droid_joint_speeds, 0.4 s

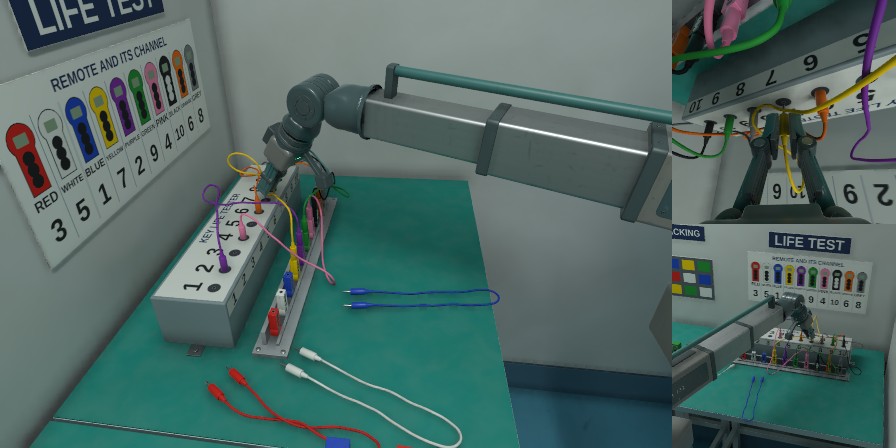R joints -70 94 159 159 -3 -59 5, 377 844 135, 25 52 -82, -91 42 0, 10. Torso joints 579. Base. Camera -385 571 538, 83 15 -53, 16 -99 -4

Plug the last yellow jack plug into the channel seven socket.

[0.00, -0.03, 0.000, 0.000, 0.00, 0.03, 0.00, 1.00, 0.000, 0.000, 0.000, 0.000]
